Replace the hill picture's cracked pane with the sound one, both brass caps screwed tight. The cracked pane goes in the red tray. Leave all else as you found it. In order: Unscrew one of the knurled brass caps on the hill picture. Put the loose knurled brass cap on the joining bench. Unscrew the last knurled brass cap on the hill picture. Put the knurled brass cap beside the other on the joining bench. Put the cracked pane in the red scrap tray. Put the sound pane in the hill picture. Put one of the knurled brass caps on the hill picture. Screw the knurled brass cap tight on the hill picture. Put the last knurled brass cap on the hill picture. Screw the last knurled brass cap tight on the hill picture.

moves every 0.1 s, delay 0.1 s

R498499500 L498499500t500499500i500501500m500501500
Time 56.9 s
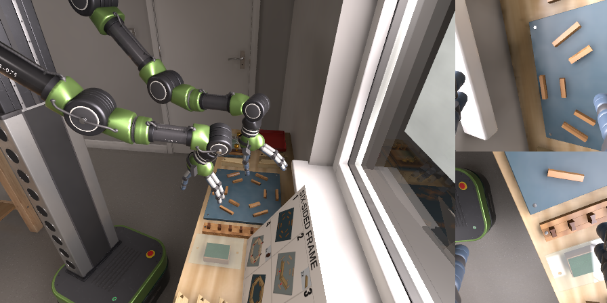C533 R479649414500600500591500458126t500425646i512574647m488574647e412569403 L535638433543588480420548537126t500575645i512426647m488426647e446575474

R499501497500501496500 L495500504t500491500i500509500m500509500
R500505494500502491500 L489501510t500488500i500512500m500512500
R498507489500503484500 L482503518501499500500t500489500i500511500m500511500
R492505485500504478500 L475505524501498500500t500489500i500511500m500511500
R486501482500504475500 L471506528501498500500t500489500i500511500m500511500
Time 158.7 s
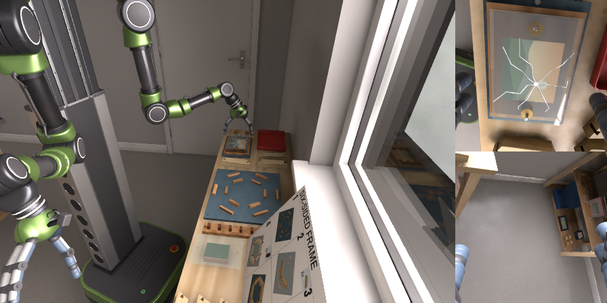C533 R407629323527568432475437427126t500425646i512574647m488574647e369612426 L517660544500600500599500485121t500570646i512432647m488431646e422614510

hold
L499501500
L499508501
L499516501
L498522501
L499524500
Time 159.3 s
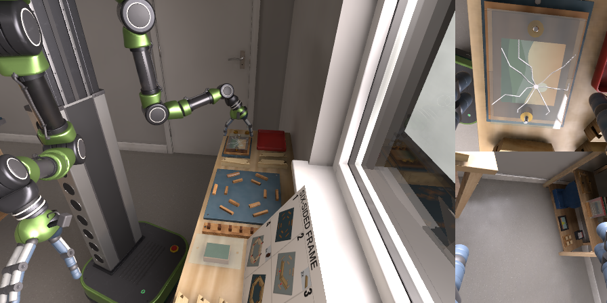C533 R407630323527568432475437427126t500425646i512574647m488574647e369613426 L517662544500600500599500485122t500570646i512432647m488431646e422615510

L499523500
L499521500
L499515500
hold
hold
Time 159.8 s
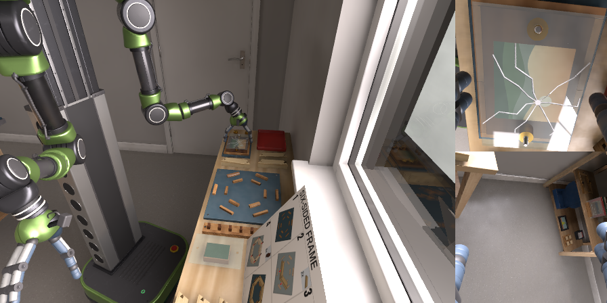C533 R407630323527568432475437427126t500425646i512574647m488574647e369613426 L517671544500600500599500485122t500570646i512432647m488431646e422615510

hold
hold
Lt500497500i500503500m500505501
Lt500489500i500511500m500511501
Lm500511500
Lt500497500i500502500m500503500
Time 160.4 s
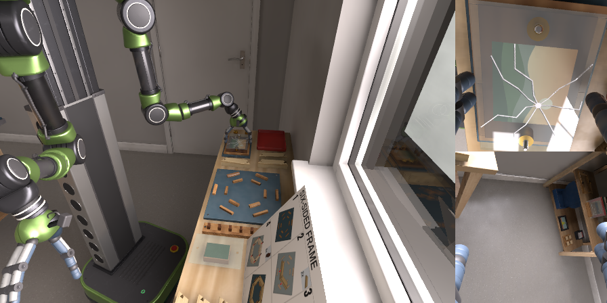C533 R407630323527568432475437427126t500425646i512574647m488574647e369613426 L517672544500600500599500485107t500563646i512439647m488439647e422615510

Lt500492502i500505501m500506501
Lt500485503i500510502m500511502
Lt500484502i500512502m500513502
L499498500t500483501i500514501m500515501
L499496500
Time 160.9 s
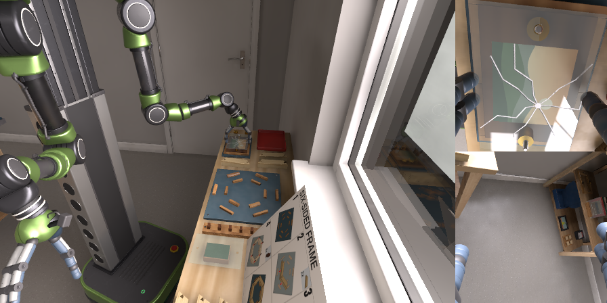C533 R407630323527568432475437427126t500425646i512574647m488574647e369613426 L517672544500600500599500485105t500561646i512439647m488439647e422615510

L499493500
L499490500m500514502
L499487500
L499485500
L499488500
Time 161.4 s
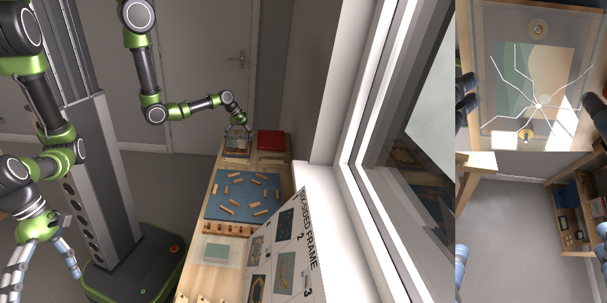C533 R407630323527568432475437427126t500425646i512574647m488574647e369613426 L517668544500600500599500485104t500561646i512440647m488440647e422615510

hold
hold
hold
hold
L501490501
L504482502
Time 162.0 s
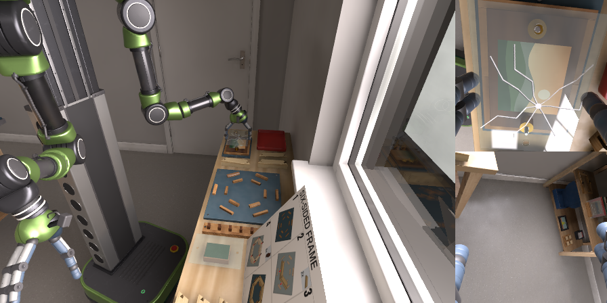C533 R407630323527568432475437427126t500425646i512574647m488574647e369613426 L517666544500600500599500485104t500561646i512440647m488440647e422615510

L515473505
L527471509
L542474514
L553480518
L561488520
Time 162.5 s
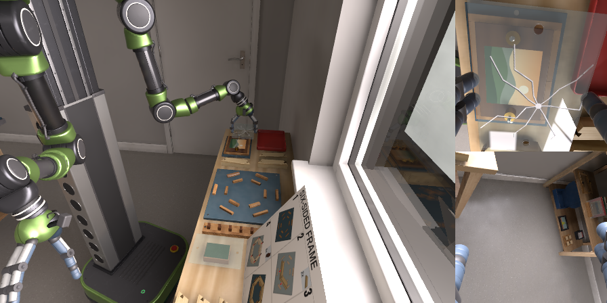C533 R407630323527568432475437427126t500425646i512574647m488574647e369613426 L529656548500600500599500485104t500561646i512440647m488440647e434613515

L564494521
L564500521
L562505521
L556513519
L547521516
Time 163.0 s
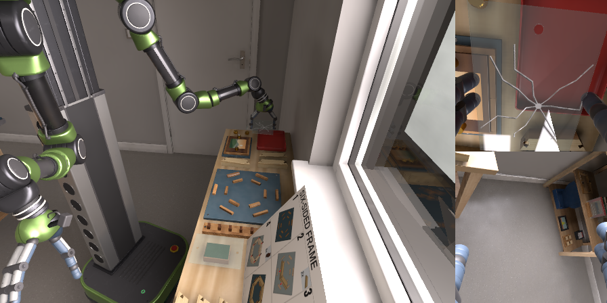C533 R407630323527568432475437427126t500425646i512574647m488574647e369613426 L553657556499600500599501485104t500561646i512440647m488440647e454607524

L532525511
L518524506500500499500
L507517502
L501509500
hold
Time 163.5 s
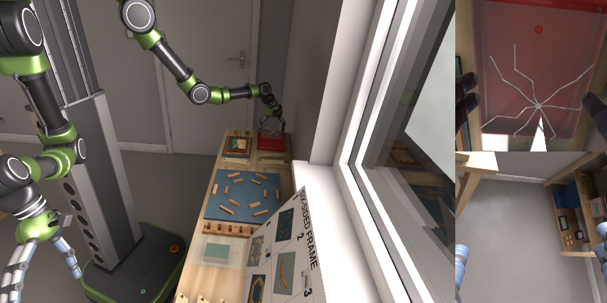C533 R407630323527568432475437427126t500425646i512574647m488574647e369613426 L564666559499600500599500485104t500561646i512440647m488440647e468599529

hold
hold
L499499500
L500503500
L500509499
L501515499
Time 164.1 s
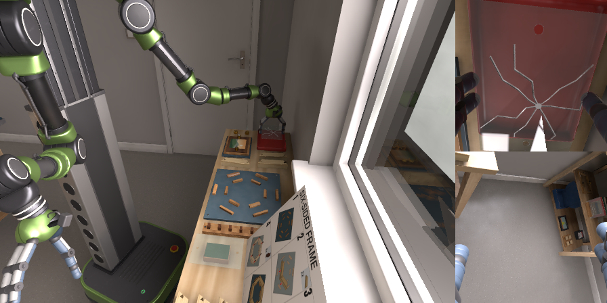C533 R407630323527568432475437427126t500425646i512574647m488574647e369613426 L565667559500600500599500485104t500561646i512440647m488440647e468599529

L500518499
L500518499
L499516499
L499514499
L498513500
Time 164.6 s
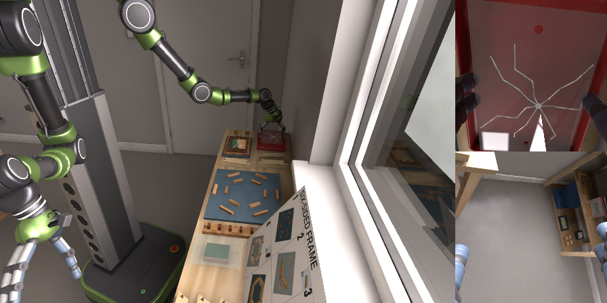C533 R407630323527568432475437427126t500425646i512574647m488574647e369613426 L565674559500600500599500485104t500561646i512440647m488440647e470597530

L498511500
hold
hold
hold
hold
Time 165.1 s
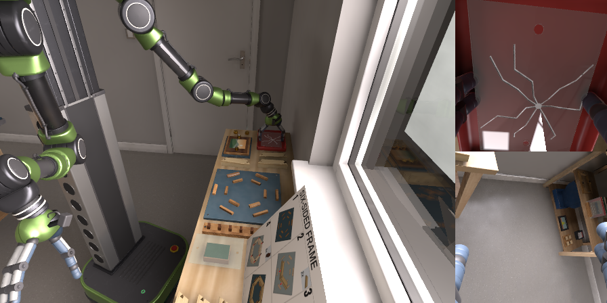C533 R407630323527568432475437427126t500425646i512574647m488574647e369613426 L565678559500600500599500485104t500561646i512440647m488440647e471596530

Lt500492501i500507501m500507501
Lt500499500i500500501m500500501
Lt500501500i500498500m500498500
Lt500502500i500497500m500497500
Lt500503500i500497500m500497500
L499498499i500498500m500498500
L499491499t500502500
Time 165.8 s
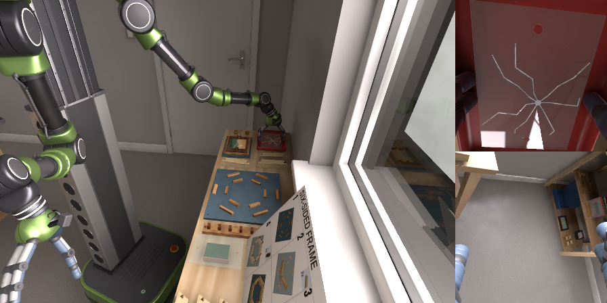C533 R407630323527568432475437427126t500425646i512574647m488574647e369613426 L565678559500600500599500485112t500565645i512436647m488436647e471597530

L499482499
L499470499i500499500
L497460496501502500500
L491453486500505500500
L483451474500508500500
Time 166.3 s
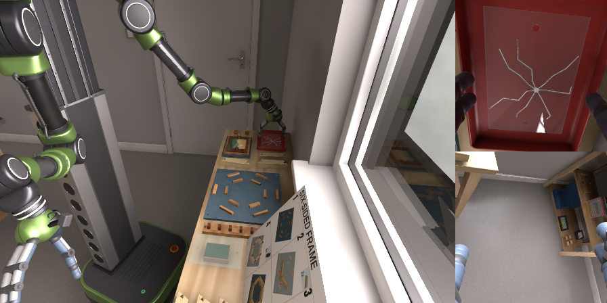C533 R407630323527568432475437427126t500425646i512574647m488574647e369613426 L565668558500600500599500484114t500566645i512434647m488435647e467599528

L475459460500510500500
L468470450500511500500
L464483443500512500500
L462492440500513501500
L462497439500514501500m500499500
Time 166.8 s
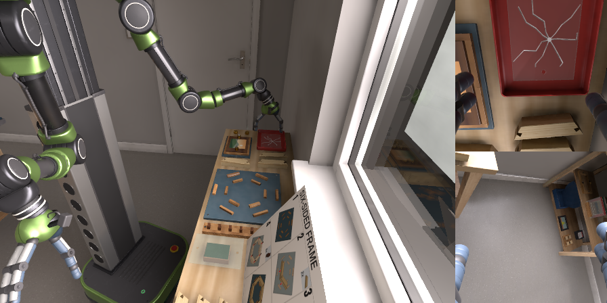C533 R407630323527568432475437427126t500425646i512574647m488574647e369613426 L554655541501600501596499470114t500566645i512434647m488435647e453608519

L462499440499514501500
L463499440499515500500
L463499440499516500500
L463500441499517500500
L463500441499517501500
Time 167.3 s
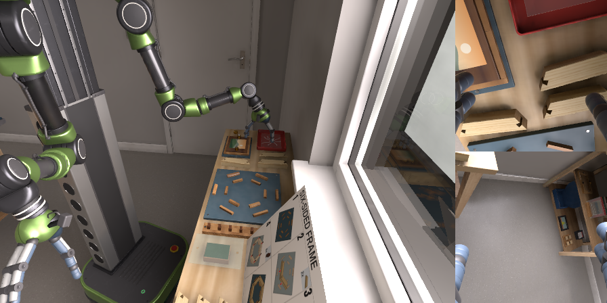C533 R407630323527568432475437427126t500425646i512574647m488574647e369613426 L539654517501600500587499451115t500566645i512434647m488434647e437613511

L463500441500517501500
L463499441500517501500
L463499441499518500500
L464499442499518500500
L466500441499518500500
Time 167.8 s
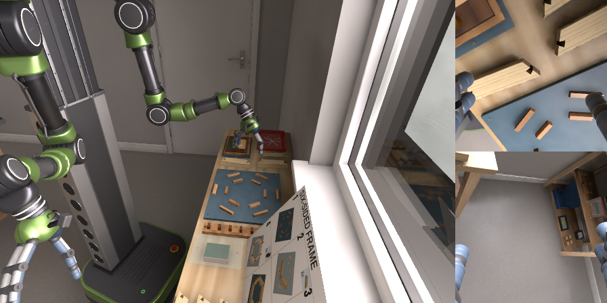C533 R407630323527568432475437427126t500425646i512574647m488574647e369613426 L525654495500600501575500433115t500566645i512434647m488434647e427614508

L468500440499518500500
L471500438499518501500
L474500437499519501500
L477499435499519501500
L480499434499518500500
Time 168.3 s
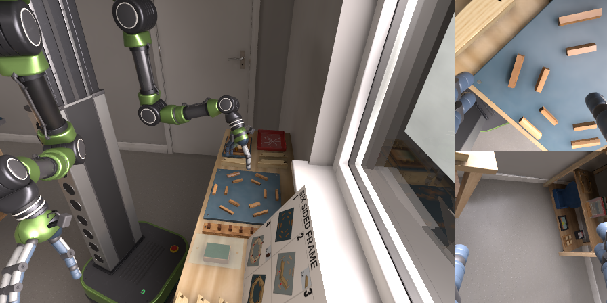C533 R407630323527568432475437427126t500425646i512574647m488574647e369613426 L513655470500600501555500417115t500566645i512434647m488434647e421615508

L484499433499518500500
L487499433499518500500
L489499433499517500500
L489499432499517500500
L489499432499517500500
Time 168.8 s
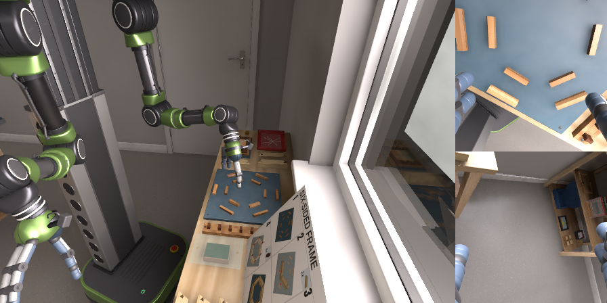C533 R407630323527568432475437427126t500425646i512574647m488574647e369613426 L506655440500600501530501405115t500566645i512434647m488434647e430614502

L489499431499516500500
L490499431499516500500
L490499431499515500500
L490499431499515500500
L489499431499514500500
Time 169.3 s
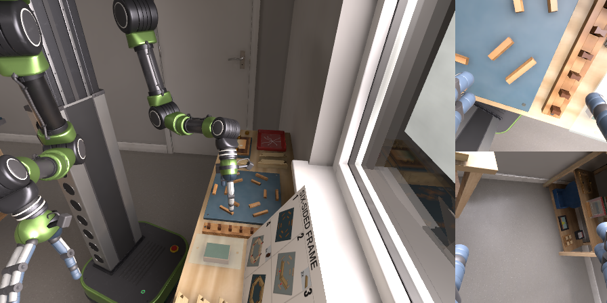C533 R407630323527568432475437427126t500425646i512574647m488574647e369613426 L501655412500600501508501400115t500566645i512434647m488434647e440610488

L489500431499513500500
L489503432499512500500
L490508437499510500500
L491514444499509500500
L493519459499507500500
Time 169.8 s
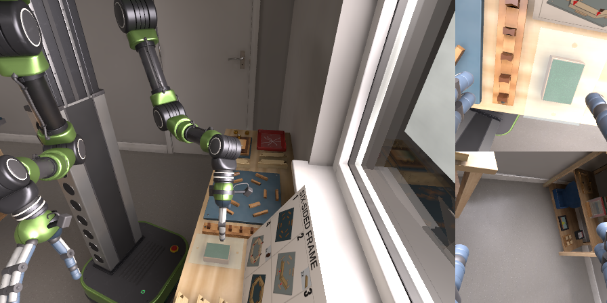C533 R407630323527568432475437427126t500425646i512574647m488574647e369613426 L497656387500600501491501400115t500566645i512434647m488434647e447604473

L496521475499505500500
L498516489
hold
hold
hold
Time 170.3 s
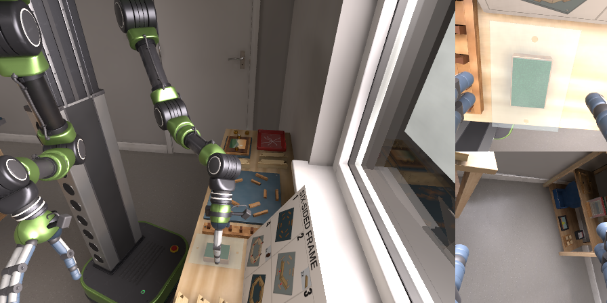C533 R407630323527568432475437427126t500425646i512574647m488574647e369613426 L496663376500600500485500401115t500566645i512434647m488434647e450598464

L499500501
hold
L500504501t500503500i500498500m500498500
L500511502
L501518503i500498500
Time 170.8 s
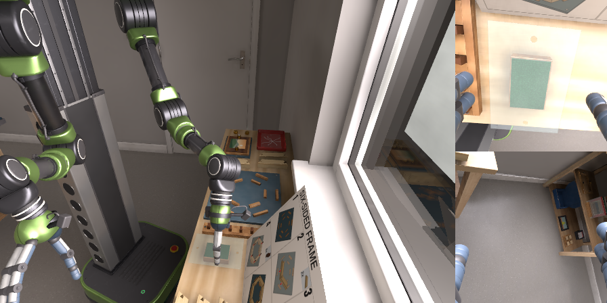C533 R407630323527568432475437427126t500425646i512574647m488574647e369613426 L496665375500600500485500401118t500568645i512433647m488433647e450598464

L501523503500500500500
L500524502
L500523501
L499518501
hold
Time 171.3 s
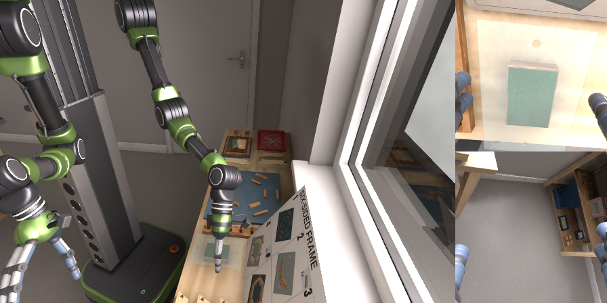C533 R407630323527568432475437427126t500425646i512574647m488574647e369613426 L496674376500600500485500401120t500569645i512432647m488432647e451596462

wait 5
L500500502
hold
hold
L500499502
hold
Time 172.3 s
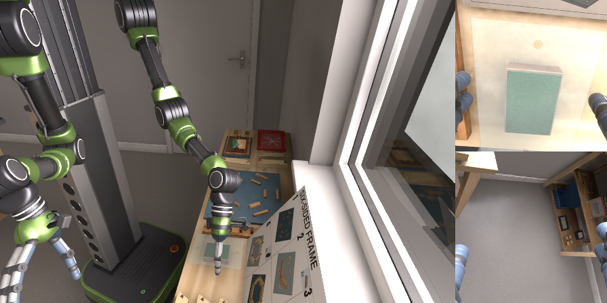C533 R407630323527568432475437427126t500425646i512574647m488574647e369613426 L496675376500600500485500401120t500569645i512432647m488432647e451596462

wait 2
L500498501t500491500i500508500m500508500
L501497500t500497501i500502501m500501501
Lt500492502i500506501m500506501
Lt500495500i500504500m500504500
Lt500497499i500503499m500503499
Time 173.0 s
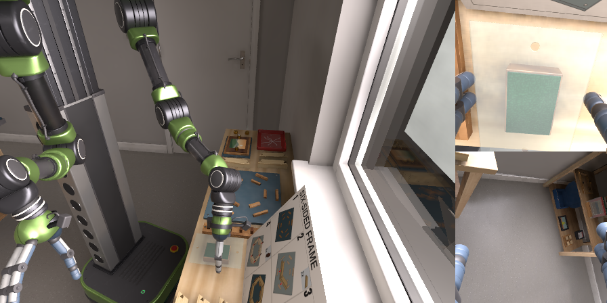C533 R407630323527568432475437427126t500425646i512574647m488574647e369613426 L496675376500600500485500401108t500562647i512437647m488437648e452596462

Lt500502499i500499499m500498499
Lt500494501i500504501m500503501
Lt500486503i500510503m500509503
Lt500483503i500513503m500513503
Lt500485502m500512502
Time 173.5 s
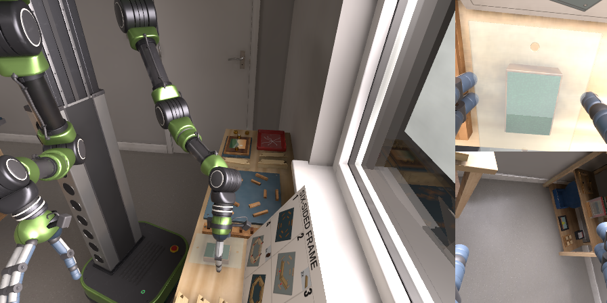C533 R407630323527568432475437427126t500425646i512574647m488574647e369613426 L496675376500600500485500401105t500560647i512438647m488438648e452596462

Lt500484501i500515501m500515501
hold
L499498502m500514501
L499496502
L499492502
L500489501
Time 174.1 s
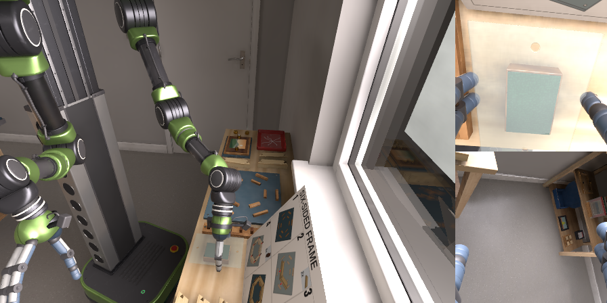C533 R407630323527568432475437427126t500425646i512574647m488574647e369613426 L496674376500600500485500401104t500560646i512439647m488439647e451596463

L500486501
L500485501
L500488501
hold
hold
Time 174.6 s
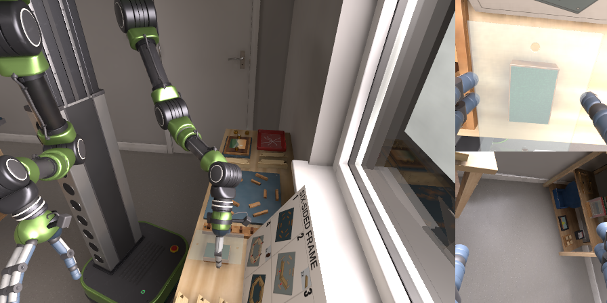C533 R407630323527568432475437427126t500425646i512574647m488574647e369613426 L496670376500600500485500401104t500560646i512439647m488439647e451597464

L499498501
hold
hold
L499490502500499500500
L500480505500498500500
L501469515500495500500
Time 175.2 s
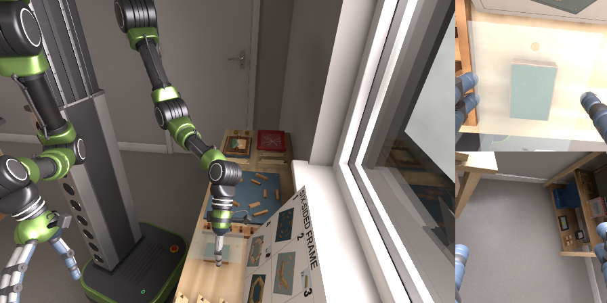C533 R407630323527568432475437427126t500425646i512574647m488574647e369613426 L496667376500600500485500401104t500560646i512439647m488439647e450598464

L503464528500493500500
L505467544500490500500
L506473557500488500500
L507484566500486500500
L507491570501485500500
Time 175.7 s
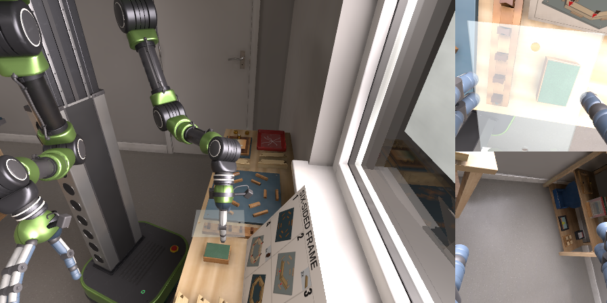C533 R407630323527568432475437427126t500425646i512574647m488574647e369613426 L498656390500600499497499400104t500560646i512439647m488439647e446604474

L507497571501484501500
L507498570501483501500
L507500570501482500500
L507500570501481500500
L507500570500481500500
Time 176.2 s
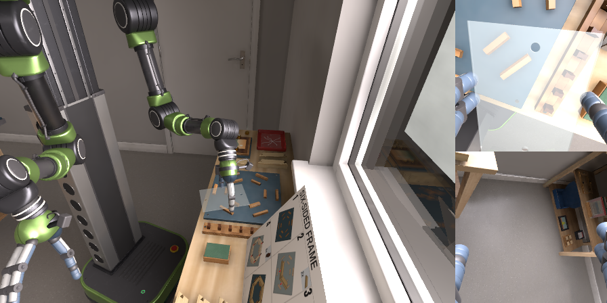C533 R407630323527568432475437427126t500425646i512574647m488574647e369613426 L502654418500600500520500402104t500560646i512439647m488439647e437612492

L507499569500481500500
L507499569501480500500
L507499568501480500500
L507500568501479500500
L507500568501479500500
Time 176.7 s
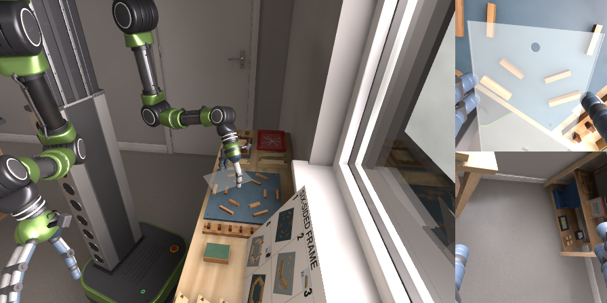C533 R407630323527568432475437427126t500425646i512574647m488574647e369613426 L506654449500600499549500413104t500560646i512439647m488439647e423615506

L507500568501479500500
L507500568501479500500
L507500568501480500500
L507499568501480499500
L507499568501480499500
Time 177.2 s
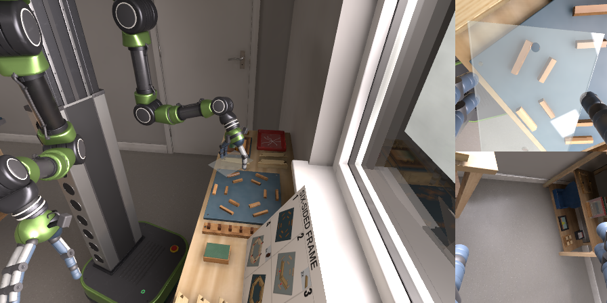C533 R407630323527568432475437427126t500425646i512574647m488574647e369613426 L509655477499600499572500431104t500560646i512439647m488439647e415615510

L507499569501480499500
L507500569501480500500
L507500569501481500500
L507500569501481500500
L508499570501482500500
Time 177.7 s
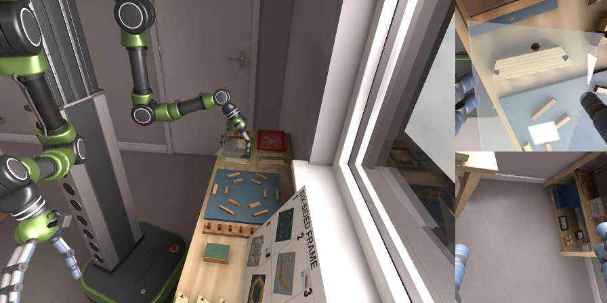C533 R407630323527568432475437427126t500425646i512574647m488574647e369613426 L513655504500600499588500453104t500560646i512439647m488439647e413614508

L508499570501483500500
L508500571501484500500
L507502571501485500500
L507506570501486500500
L507513564501488500500
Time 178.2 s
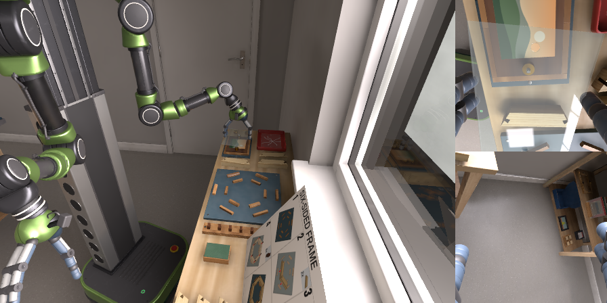C533 R407630323527568432475437427126t500425646i512574647m488574647e369613426 L516655530500600499596500473104t500560646i512439647m488439647e418615508

L506520555501490500500
L504524539501492500500
L502524523
L501518510501497500500
hold
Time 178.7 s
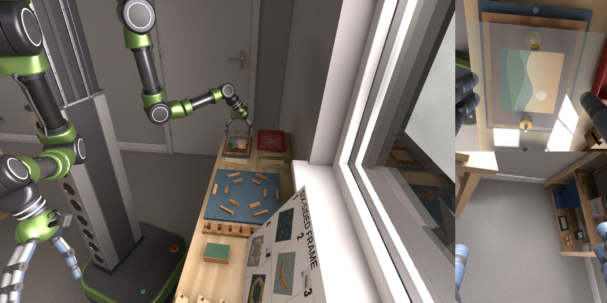C533 R407630323527568432475437427126t500425646i512574647m488574647e369613426 L518664548499600500599501485104t500560646i512439647m488439647e425615511

hold
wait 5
L499499499
hold
hold
hold
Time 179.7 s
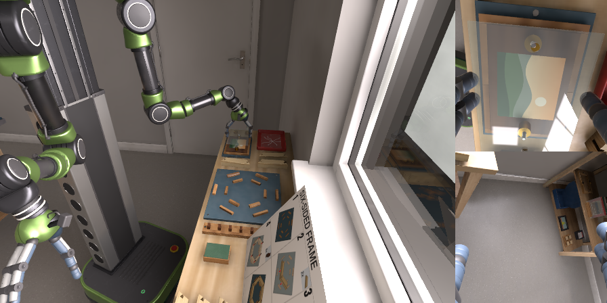C533 R407630323527568432475437427126t500425646i512574647m488574647e369613426 L518665548499600500599501485104t500560646i512439647m488439647e425615511

L498504500498500499500
L497508500497501499500
L497511500
L498510500
L499509500
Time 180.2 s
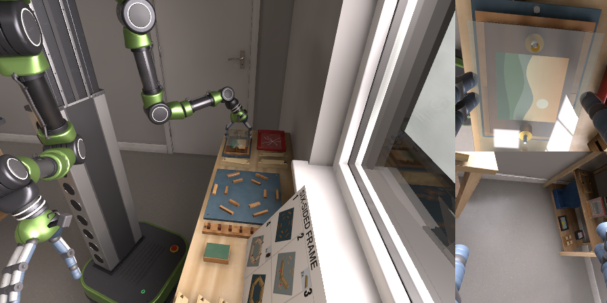C533 R407630323527568432475437427126t500425646i512574647m488574647e369613426 L518668548500600498599500485104t500560646i512439647m488439647e424615511

L499508500
L499508501
L499508500
hold
hold
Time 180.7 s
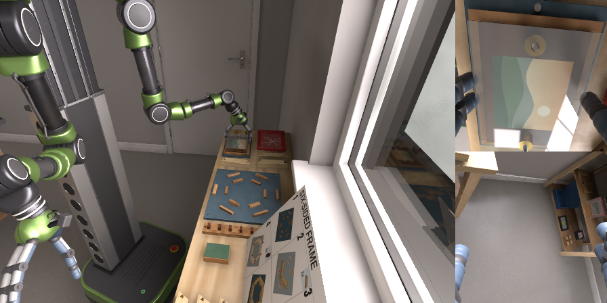C533 R407630323527568432475437427126t500425646i512574647m488574647e369613426 L518672548500600498599500484104t500560646i512439647m488439647e424615511

L499500500
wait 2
Lt500492501i500507501m500507501
Lt500499500i500500501m500500501
Lt500501500i500498500m500498500
L499498500t500502500i500497500m500497500
L499492500t500504500i500497500m500497500
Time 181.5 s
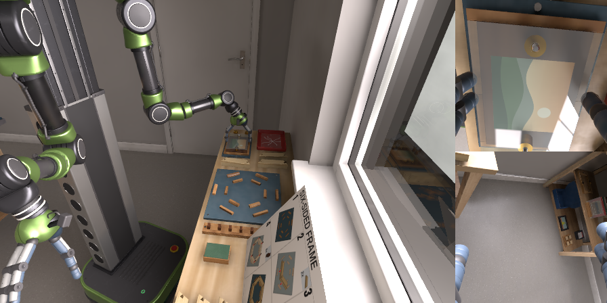C533 R407630323527568432475437427126t500425646i512574647m488574647e369613426 L518672548500600498599499484108t500562646i512437647m488437647e424615511

L499486500t500504500i500497500m500497500
L499480500501500500500t500504500
L499479500502500500500t500503500i500499500
L499483500
Lm500499500
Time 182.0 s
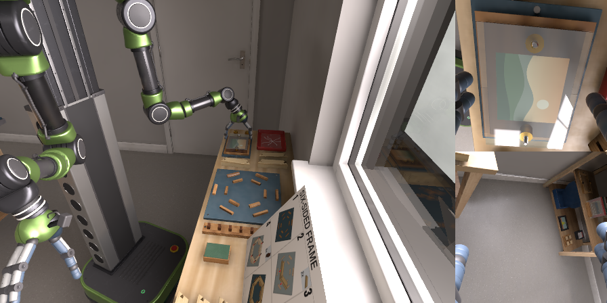C533 R407630323527568432475437427126t500425646i512574647m488574647e369613426 L518666548500600499599499485117t500568646i512433647m488433647e424615511

L499496500501500500500
hold
hold
hold
L502495507500499500500t500492500i500508500m500507500
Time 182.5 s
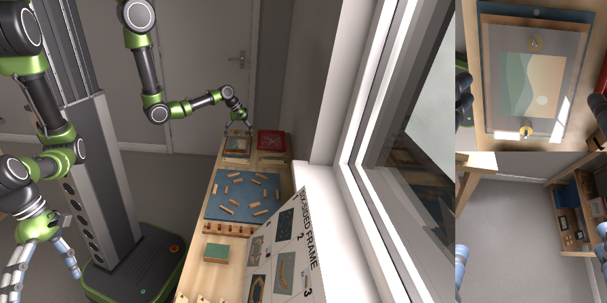C533 R407630323527568432475437427126t500425646i512574647m488574647e369613426 L518665548500600500599500485118t500568646i512433647m488432647e424615511

L506491516500498500500t500488500i500512500m500511500
L513490531500496500500t500489500i500511500m500511500
L518492544500494500500t500489500i500511500m500510500
L523495555500491500500t500489500i500511500m500510500
L525499561500490500500t500489500i500511500m500511500
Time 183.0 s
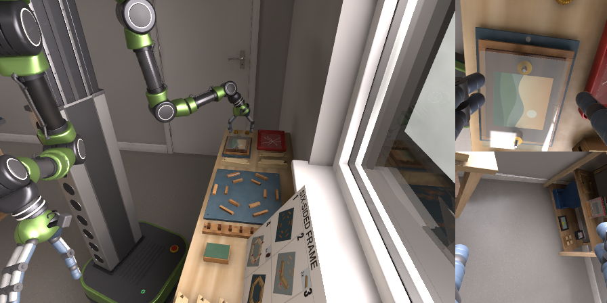C533 R407630323527568432475437427126t500425646i512574647m488574647e369613426 L524662560500600500600500491087t500552646i512449647m488447647e433613517

L525505561500489500500t500489500i500511500m500510500
L522511556500490500500t500489500i500512500m500511500
L516517542501493499500t500488500i500512500m500511500
L510519527501495499500t500488500i500512500m500511500
L504515513t500495500i500505500m500511500
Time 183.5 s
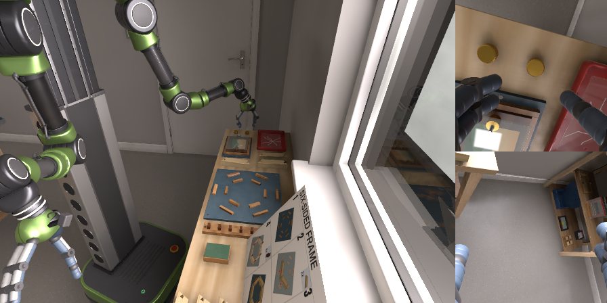C533 R407630323527568432475437427126t500425646i512574647m488574647e369613426 L532667581500600499600500503054t500535646i512466647m488463647e446609528

Lt500495500i500505500m500505500
Lt500499500i500501500m500501500
Lt500493499i500506499m500504499
Lt500499499i500501499m500502499
Lt500493498i500505499m500506499
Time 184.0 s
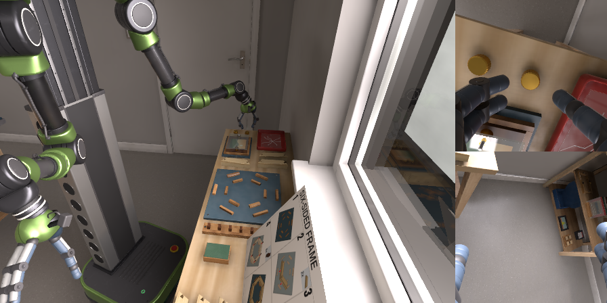C533 R407630323527568432475437427126t500425646i512574647m488574647e369613426 L533669582500600500600500504041t500529645i512471646m488470647e446608529

L500503500t500502500i500499500m500501500
L500509500
L501514500t500503501
L500517500
L500517500
